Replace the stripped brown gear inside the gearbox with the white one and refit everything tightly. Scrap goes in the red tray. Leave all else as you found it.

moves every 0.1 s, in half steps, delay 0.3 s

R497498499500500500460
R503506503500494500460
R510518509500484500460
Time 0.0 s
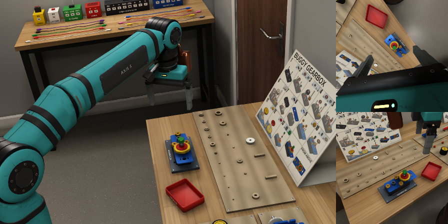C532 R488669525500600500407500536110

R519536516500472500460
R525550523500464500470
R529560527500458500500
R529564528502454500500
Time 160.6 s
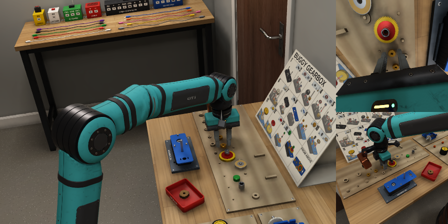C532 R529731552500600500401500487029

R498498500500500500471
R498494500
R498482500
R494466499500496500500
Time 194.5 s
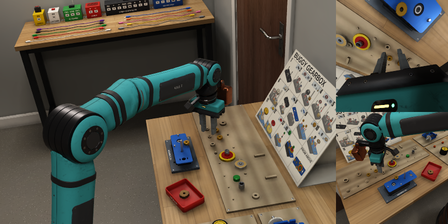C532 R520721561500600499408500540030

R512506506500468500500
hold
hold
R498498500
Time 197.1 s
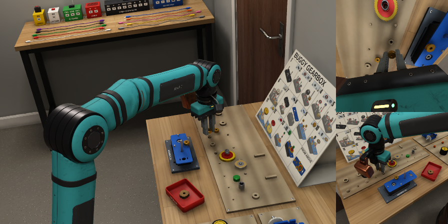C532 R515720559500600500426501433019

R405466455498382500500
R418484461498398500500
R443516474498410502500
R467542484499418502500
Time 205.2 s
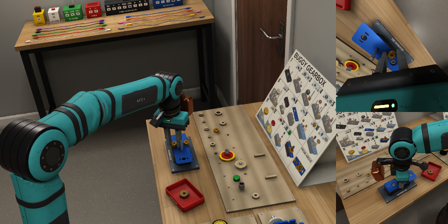C532 R486721546500600500404501529025

R498496498500366500500
R498498499499366502500
R498498499499364502500
R500498500499364501500
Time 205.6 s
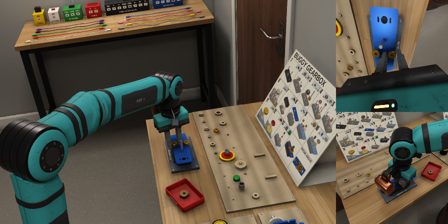C532 R486721546501600500419501442025

R499498498500364500500
R499498498500364500500
R498498498500364500500
R498498500500364500500
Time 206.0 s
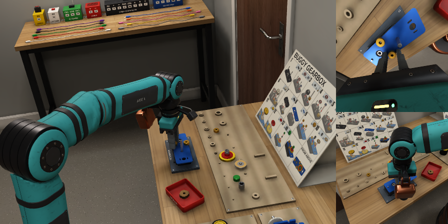C532 R486721546500600500486500401025

R498498499500406500474
R500498500500490500500
R498498499500570500500
R498498499500618500500
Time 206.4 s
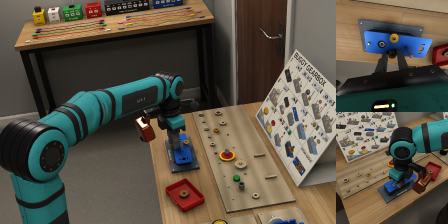C532 R486721546500600500559500419021

R498498499500634500500
R498498499500638500500
R498498500500636500500
R500498500500636500500
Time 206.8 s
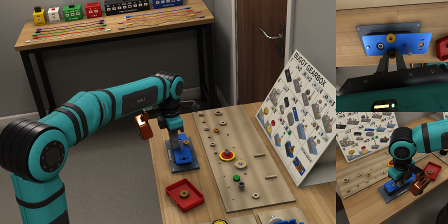C532 R486721546500600500521500402019

R500498500500636500500
R499498498502636499500
R499498498502636499500
R498498499501636498500
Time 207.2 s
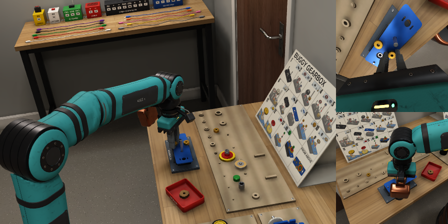C532 R486721546500600500443500418019

R498498499501636498500
R498498500500636498500
R498498500500636498500
R498498498500634500500
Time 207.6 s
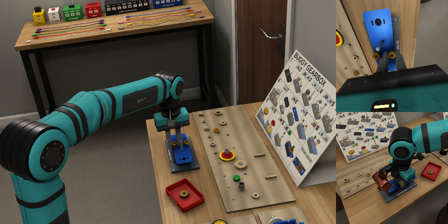C532 R486721546500600500401500485019

R497498499500634500500
R499498498500636500500
R499498499500636500500
R498498499500636500500
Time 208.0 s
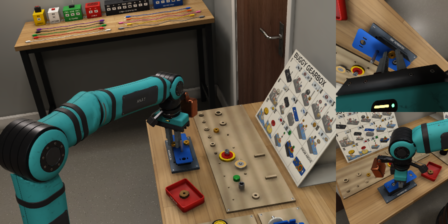C532 R486721546500600500421500561019

R498498499500636500500
R498498500500636500500
R498498500500636500500
R498498500500636500500
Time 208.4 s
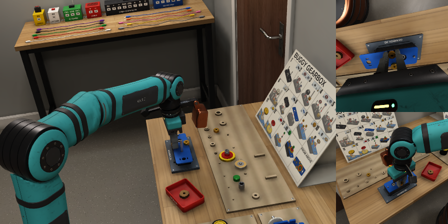C532 R486721546500600500490500600019

R497498499500636500500
R497498500500636500500
R499498499500634500500
R498498499500634500500
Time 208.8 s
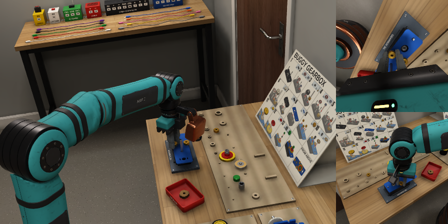C532 R486722545500600500566500575019

R498498499500632500500
R498496500500600500500
R498496500500556500500
hold
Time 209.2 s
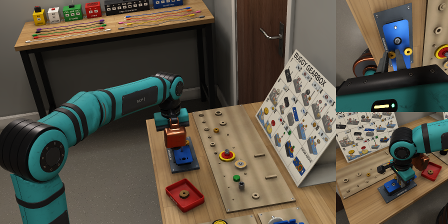C532 R486722545500600500600500505019

hold
hold
hold
R500496500500454500510
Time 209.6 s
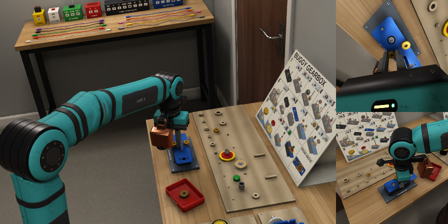C532 R486722545500600500596500471019

R499496498500410500506
R500498498500376500500
R498498498500366500500
R498498500500364500500
R498498499500364500500
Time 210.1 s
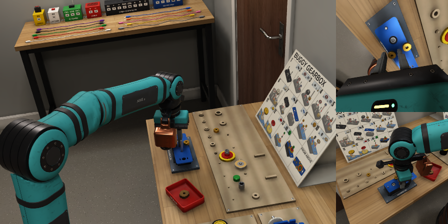C532 R486721546500600500600500492026

R498498499500364500500
R498498499501364498500
R499498498502364499500
R499496498500364500500
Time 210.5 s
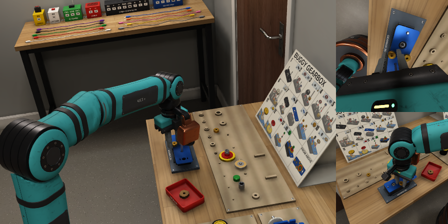C532 R486722546500600500575500566025

R500496498500364500500
R500498498500366500500
R498498498500366500500
R499498497500364500500
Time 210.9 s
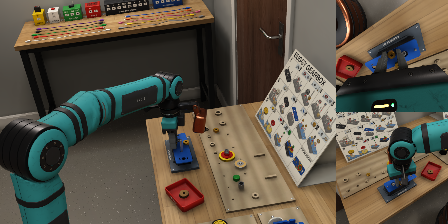C532 R486722546500600500503500600025

R498498499500364500500
R499498499500364500500
R499498498500364500500
R499496498500364500500
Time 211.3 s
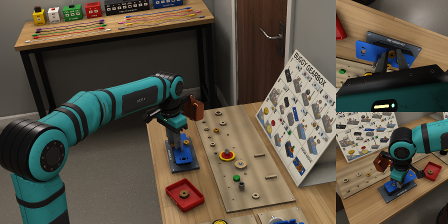C532 R486722546500600500430501572025

R500496498500364502500
R498498498500366502500
R498498498500366500500
R498498499500364500500
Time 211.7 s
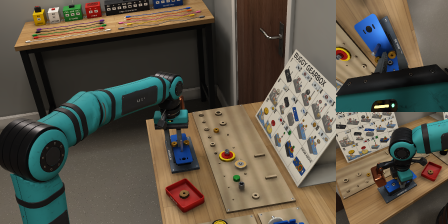C532 R486721546501600500401501488025

R498498499500364500500
R499498499500364500500
R499498498500364500500
R499498498500364500500
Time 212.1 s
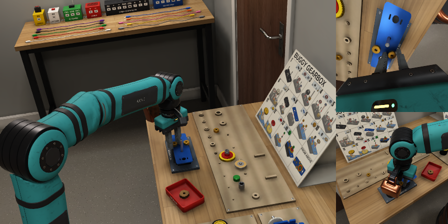C532 R486721545501600500432501427025

R500498498498364500500
R500498500498364500500
R498498499498406499474
R498498499500490500500
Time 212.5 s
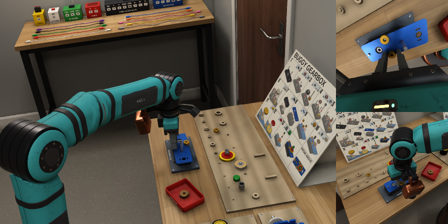C532 R486721545500600501507501400025

R498498499500570500500
R498498499500618500500
R498498499500634500500
R498498499500636500500
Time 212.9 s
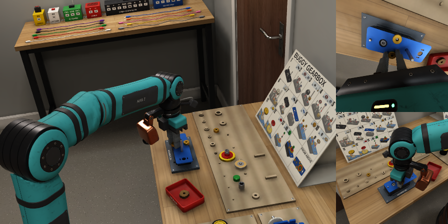C532 R486722546500600500559500419020

R498498498502636500500
R498498498502636500500
R497498499502636499500
R499498498500636500500
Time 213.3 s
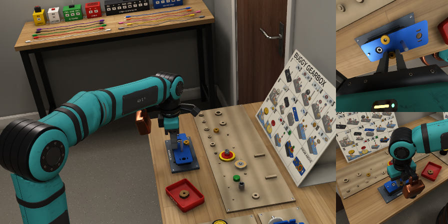C532 R486722545500600500490500401020

R499498498500636500500
R498498499501636498500
R498498499501636498500
R498498500500636498500
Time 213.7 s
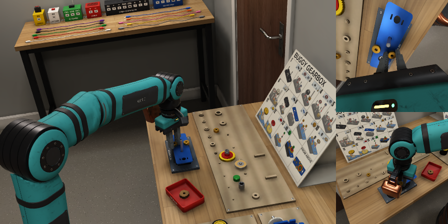C532 R486722545500600500415500447020

R498498500500634500500
R498498500500634500500
R499498498500636500500
R499496498502636499500
